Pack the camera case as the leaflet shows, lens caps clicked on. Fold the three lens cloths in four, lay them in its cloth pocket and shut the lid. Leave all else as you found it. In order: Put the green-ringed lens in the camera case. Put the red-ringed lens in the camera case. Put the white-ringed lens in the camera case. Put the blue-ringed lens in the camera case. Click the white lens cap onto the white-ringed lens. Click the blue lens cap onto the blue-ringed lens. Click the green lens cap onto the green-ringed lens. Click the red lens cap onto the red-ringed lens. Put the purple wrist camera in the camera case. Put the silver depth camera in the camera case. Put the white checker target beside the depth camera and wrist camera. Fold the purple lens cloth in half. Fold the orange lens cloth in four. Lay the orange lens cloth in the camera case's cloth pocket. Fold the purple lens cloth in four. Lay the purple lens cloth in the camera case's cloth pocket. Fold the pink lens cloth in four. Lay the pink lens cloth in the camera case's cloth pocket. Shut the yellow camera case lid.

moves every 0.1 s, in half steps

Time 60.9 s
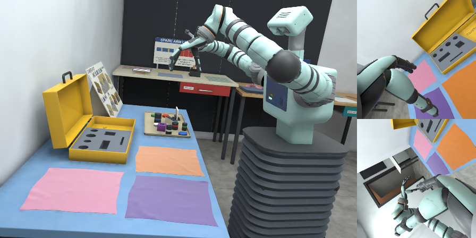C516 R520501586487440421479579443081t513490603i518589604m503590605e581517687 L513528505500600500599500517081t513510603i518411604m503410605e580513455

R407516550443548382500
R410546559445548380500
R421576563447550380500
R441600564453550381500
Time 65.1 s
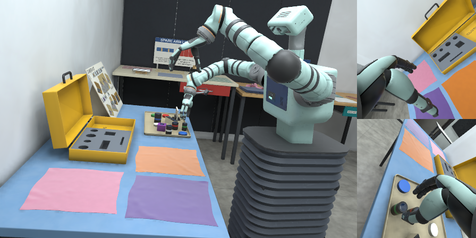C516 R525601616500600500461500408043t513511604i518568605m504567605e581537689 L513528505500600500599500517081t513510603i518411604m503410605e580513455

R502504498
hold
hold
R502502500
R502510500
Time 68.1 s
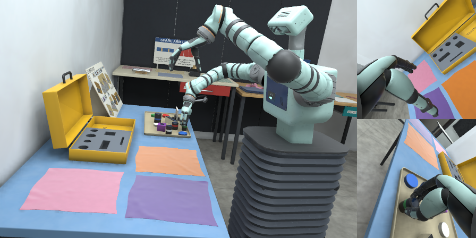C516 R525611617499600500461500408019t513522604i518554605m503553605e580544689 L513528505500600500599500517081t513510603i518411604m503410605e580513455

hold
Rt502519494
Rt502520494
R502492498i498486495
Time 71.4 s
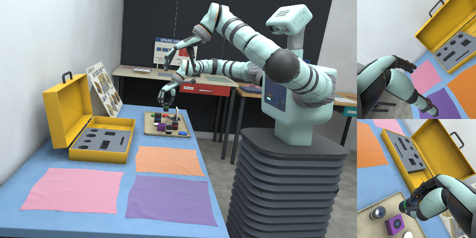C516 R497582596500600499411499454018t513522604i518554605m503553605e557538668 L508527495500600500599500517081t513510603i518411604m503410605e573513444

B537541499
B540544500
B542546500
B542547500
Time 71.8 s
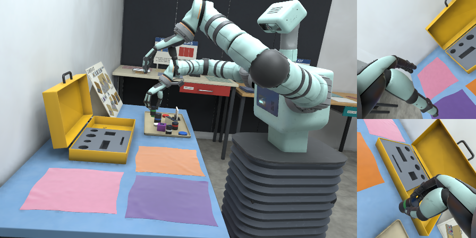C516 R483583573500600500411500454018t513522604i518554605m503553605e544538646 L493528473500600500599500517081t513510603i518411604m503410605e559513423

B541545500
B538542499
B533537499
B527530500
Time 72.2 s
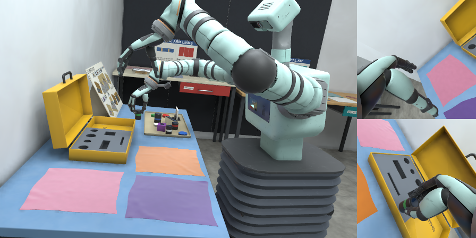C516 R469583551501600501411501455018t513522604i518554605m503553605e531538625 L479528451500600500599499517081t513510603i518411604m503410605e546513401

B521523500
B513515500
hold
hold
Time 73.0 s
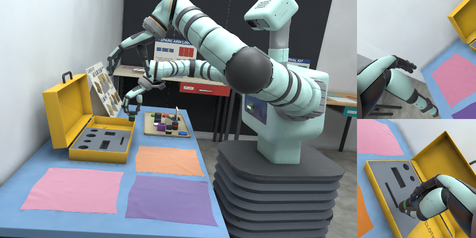C516 R465583545500600500411500455018t513522604i518554605m503553605e526538617 L475528444500600500599500517081t513510603i518411604m503410605e541513394

hold
R504496501
hold
hold
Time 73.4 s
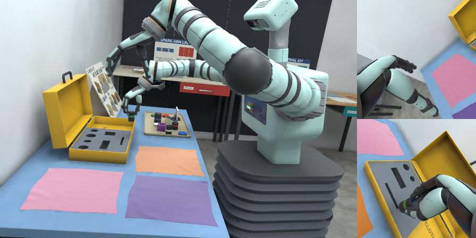C516 R465583544500600500411500455018t513522604i518554605m503553605e526538618 L475528444500600500599500517081t513510603i518411604m503410605e541513394

R493498495500502500500
R484500487
R475500481500504500500
R465502477500506502500
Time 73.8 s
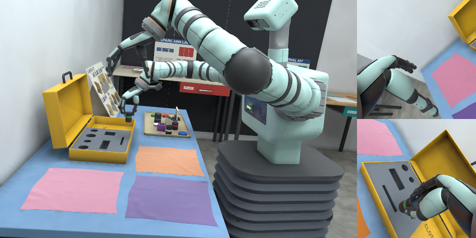C516 R462583543501600500410501456018t513522604i518554605m503553605e523540615 L475528444500600500599500517081t513510603i518411604m503410605e541513394

R454502473500508502500
R447504468502510502500
R446504464502510502500
R443504465500510502500
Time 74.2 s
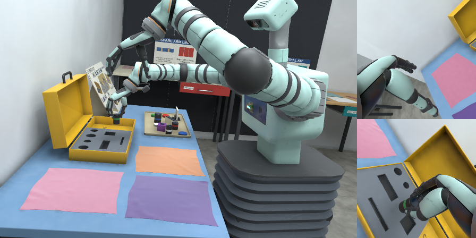C516 R449585535500600501407501463018t513522604i518554605m503553605e514544604 L475528444500600500599500517081t513510603i518411604m503410605e541513394

R443504465499510504500
R445504466499508504500
R445504466499508504500
R447508468499510504500
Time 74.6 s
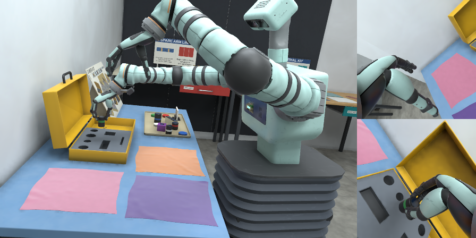C516 R437586529500600500405500468018t513522604i518554605m503553605e507547592 L475528444500600500599500517081t513510603i518411604m503410605e541513394

R454518473500508502500
R465530479502506502500
R477536490
R489538496
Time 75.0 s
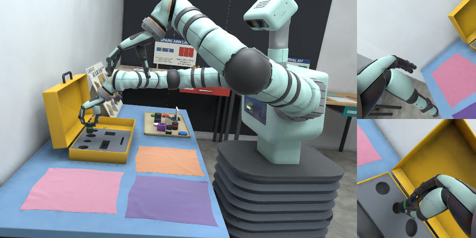C516 R428592523499600501404500473018t513522604i518554605m503553605e504550581 L475528444500600500599500517081t513510603i518411604m503410605e541513394

R496532499
R498520500
R500510500
hold
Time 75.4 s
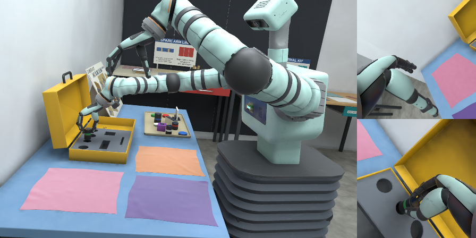C516 R426599523499600501404499473018t513522604i518554605m503553605e504553580 L475528444500600500599500517081t513510603i518411604m503410605e541513394

hold
hold
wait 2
R502500500500500502500
R502502500
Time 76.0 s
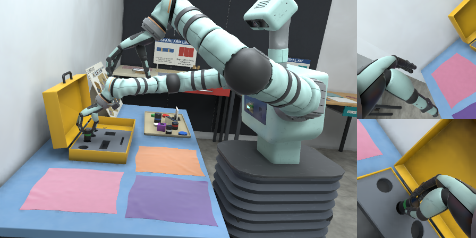C516 R426600523498600500404498473018t513522604i518554605m503553605e504553580 L475528444500600500599500517081t513510603i518411604m503410605e541513394

R504504501500500502500
R504506501499500504500
R504508501
R502508500
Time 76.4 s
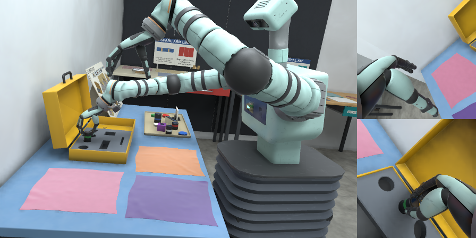C516 R426602523496600500404496473018t513522604i518554605m503553605e505554580 L475528444500600500599500517081t513510603i518411604m503410605e541513394

R502508500
R504506501
R504506501
R502508500
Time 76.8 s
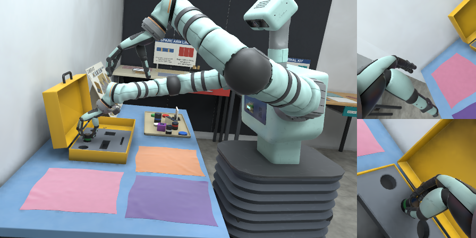C516 R426605523496600500404496473018t513522604i518554605m503553605e505556580 L475528444500600500599500517081t513510603i518411604m503410605e541513394

R502508500
R502506500
R502506500
R504508501
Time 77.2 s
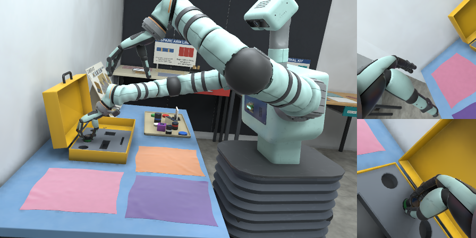C516 R426606523496600500404496473018t512523604i518554605m503553605e505556579 L475528444500600500599500517081t513510603i518411604m503410605e541513394

R502496500
hold
hold
hold
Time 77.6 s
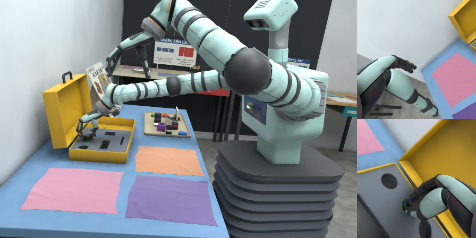C516 R426606523496600500404496473018t512523604i518554605m503553605e505556579 L474528444500600500599500517081t513510603i518411604m503410605e541513394

hold
hold
Rt501516495i499488496
Rt500506499i500495499m501498500
Rt500499500i500501500m500501500
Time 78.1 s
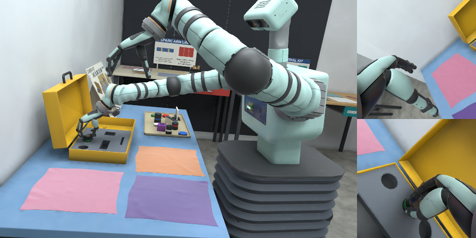C516 R426606523496600500404496473020t512522604i518554606m503554606e505556579 L475528444500600500599500517081t513510603i518411604m503410605e541513394

Rt500499500i500501500m500501500
Rt500499500i500502500m500502500
R504498501t500498500i500502500m500502500
Rt500495500i500506500m500506500
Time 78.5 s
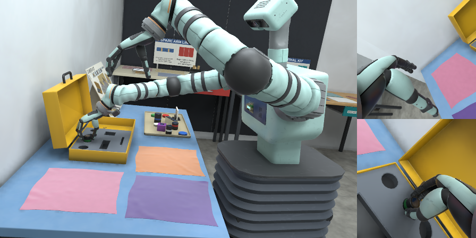C516 R426606523496600500404496473024t512520605i518557606m503556606e505556579 L475528444500600500599500517081t513510603i518411604m503410605e541513394

Rt500490500i500510500m500511500
Rt500489500i500512500m500513500
R502496500t501493500
hold
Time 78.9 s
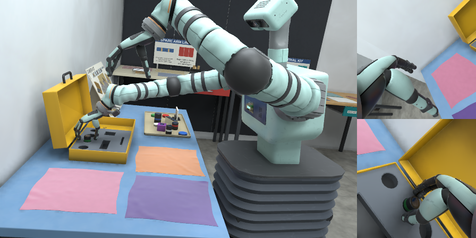C516 R426606523496600500404496473047t513509605i518569606m503569606e505557579 L475528444500600500599500517081t513510603i518411604m503410605e541513394

hold
Rt500499500
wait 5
R504496503
hold
hold
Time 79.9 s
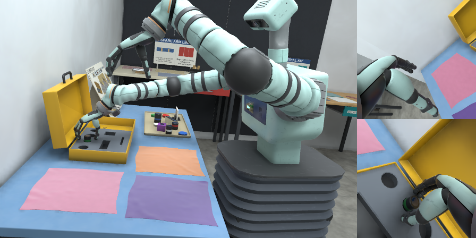C516 R426606523496600500404496473049t513508605i518570606m503570606e505556580 L475528444500600500599500517081t513510603i518411604m503410605e541513394

hold
R502484500
R502470500500500498500
R502456500
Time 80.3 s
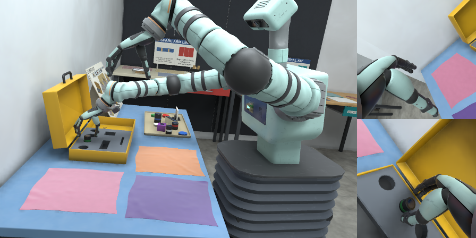C516 R426602523497600500404497473049t513508605i518570606m503570606e505555580 L475528444500600500599500517081t513510603i518411604m503410605e541513394

R504446501499498496500
R511440506
R517440517501500496500
R531454532501498496500
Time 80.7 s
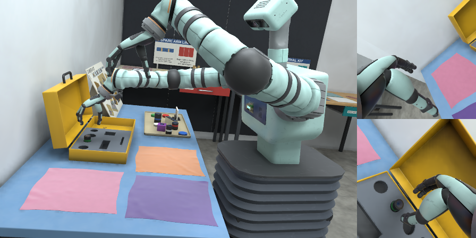C516 R428590526499600500404499472049t513508605i518570606m503570606e505549583 L475528444500600500599500517081t513510603i518411604m503410605e541513394

R542472546
R551486556500496500500
R558494563
R559498566500496498500
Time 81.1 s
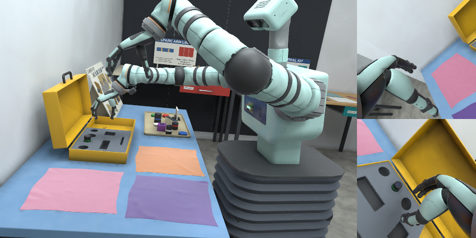C516 R440587539499600500405499470049t513508605i518570606m503570606e511547599 L475528444500600500599500517081t513510603i518411604m503410605e541513394

R560500564498496498500
R560500564498496498500
R558498563500496498500
R558498563500496498500
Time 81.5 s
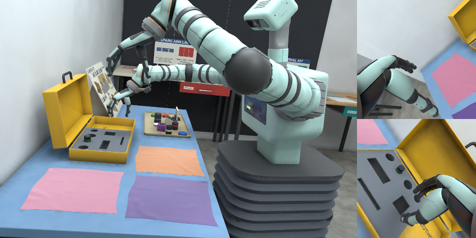C516 R452587553499600500406499467049t513508605i518570606m503570606e523544614 L475528444500600500599500517081t513510603i518411604m503410605e541513394

R560498564500496498500
R560500564500496498500
R560498564500496498500
R560498564500496498500
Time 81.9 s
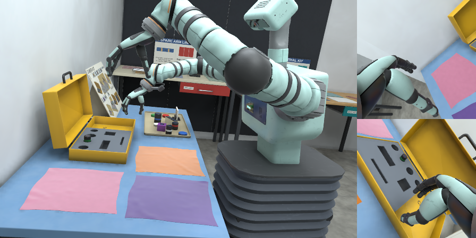C516 R465587567499600500407499464049t513508605i518570606m503570606e538535626 L475528444500600500599500517081t513510603i518411604m503410605e541513394

R558498563500496498500
R558498563500496498500
R560498562500496498500
R560498564
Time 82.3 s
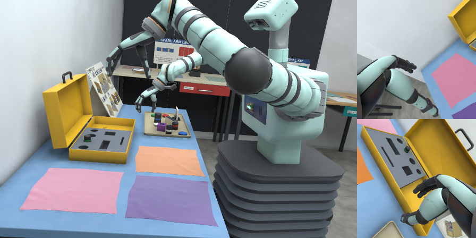C516 R478588581500600500408500461049t513508605i518570606m503570606e553518631 L475528444500600500599500517081t513510603i518411604m503410605e541513394

R560498564500496498500
R560498562
R560498562498496500500e544440482
R558498563500496500500e549462489
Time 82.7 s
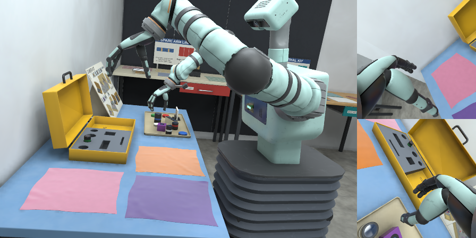C516 R491588594500600500409499458049t513508605i518570606m503570606e565500626 L475528444500600500599500517081t513510603i518411604m503410605e541513394

R557496565
R558496563500496498500
R558496563500494498500
R558500561
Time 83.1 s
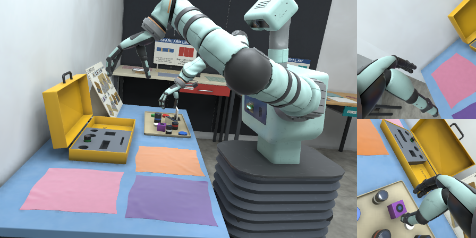C516 R502588607500600500410500457049t513508605i518570606m503570606e580499627 L475528444500600500599500517081t513510603i518411604m503410605e541513394

R555506557500496500500
R543522542500496500500
R530540528
R516548515
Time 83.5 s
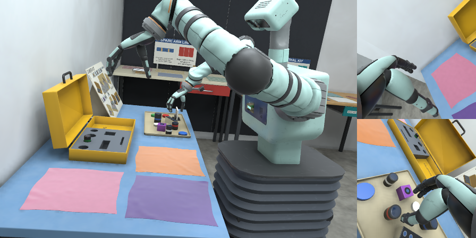C516 R512595617499600499411499455049t513508605i518570606m503570606e589504628 L475528444500600500599500517081t513510603i518411604m503410605e541513394

R505548505
R502540500
R502528498
R502512498
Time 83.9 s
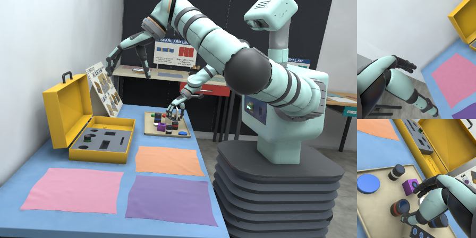C516 R512603618500600500411500455049t513508605i518570606m503570606e585509630 L474528444500600500599500517081t513510603i518411604m503410605e541513394

hold
hold
hold
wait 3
R503496496
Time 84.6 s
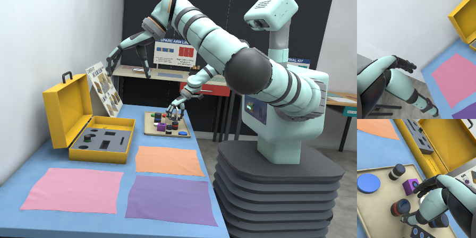C516 R512603618500600500411500455049t513508605i518570606m503570606e585509630 L475528444500600500599500517081t513510603i518411604m503410605e541513394

hold
hold
hold
R502502498
R502508498
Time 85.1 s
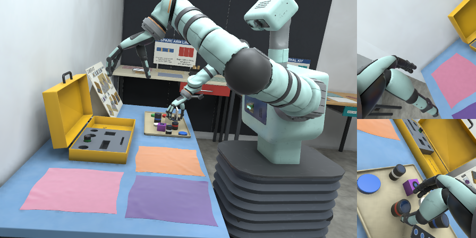C516 R512604617500600500411500455049t513508605i518570606m503570606e584509631 L475528444500600500599500517081t513510603i518411604m503410605e541513394

R502514498
R502518498
R502520498
R502520498
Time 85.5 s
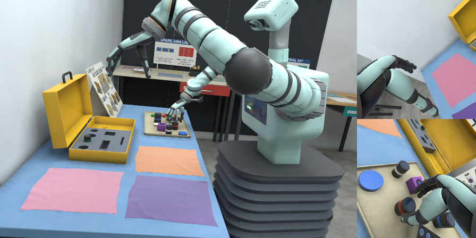C516 R512608617500600500411500455049t513508605i518570606m503570606e582512632 L475528444500600500599500517081t513510603i518411604m503410605e541513394

R502516498
R502510498
hold
hold
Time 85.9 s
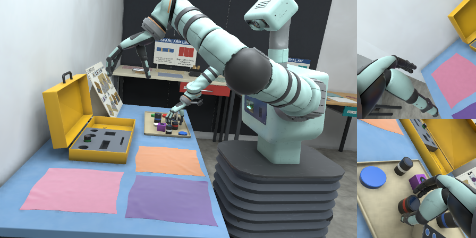C516 R512611617500600500411500455049t513508605i518570606m503570606e581514632 L475528444500600500599500517081t513510603i518411604m503410605e541513394

hold
Rt500505500i500497500m501495500
hold
Rt500505500i500496500m500494500
Rt500504500i500495500m500494500
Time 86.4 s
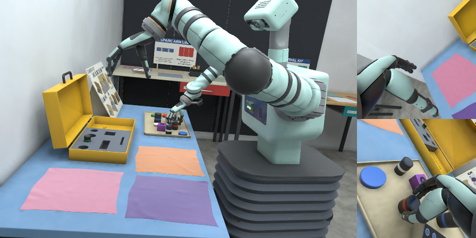C516 R512611617500600500411500455040t513513605i518567606m503564606e581514632 L475528444500600500599500517081t513510603i518411604m503410605e541513394

Rt500504500i500494500m500494500
Rt500504500i500494500m500494500
Rt500504500i500493500m500494500
Rt500505500i500493500m500494500
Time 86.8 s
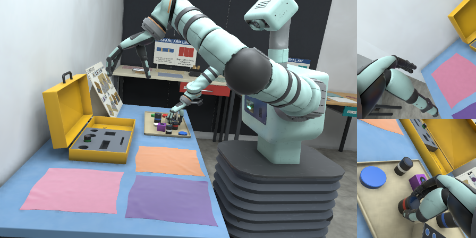C516 R512611617500600500411500455030t513516605i518560606m503559606e581514632 L475528444500600500599500517081t513510603i518411604m503410605e541513394

Rt500500499i500493499m500499499
Rt500505499i499496499m500497499
Rt501514497i499492498m500495498
Rt501521495i499489497m500494498
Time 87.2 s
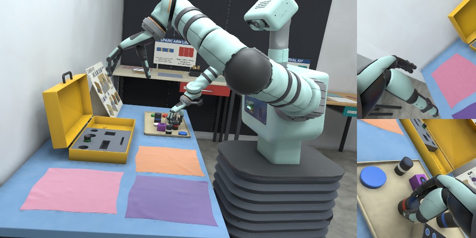C516 R512611617500600500411500455028t513516604i518557606m503557606e581514632 L475528444500600500599500517081t513510603i518411604m503410605e541513394

Rt501517496i500491497m500495498
Rt501515497
hold
hold
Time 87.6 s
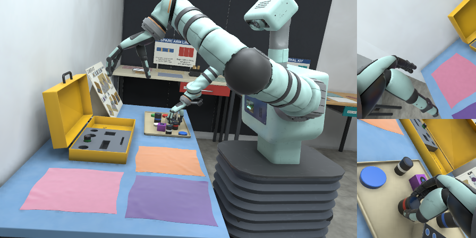C516 R512611617500600500411500455027t513517604i518557605m503557605e581514632 L475528444500600500599500517081t513510603i518411604m503410605e541513394

R502484498
R502470498
R502454498
R502440498
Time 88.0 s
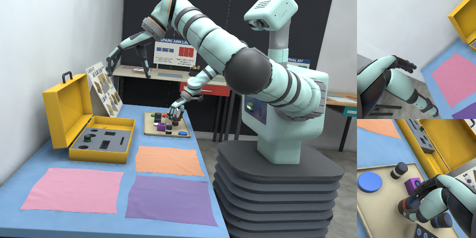C516 R512604617500600500411500455027t513517604i518557605m503557605e584510631 L475528444500600500599500517081t513510603i518411604m503410605e541513394

R503428496t501516496i499490497
R499420494t501518496i499489497m501494498
R489430482t502520495i499488497m501493498
R477448467t502521494i499487496
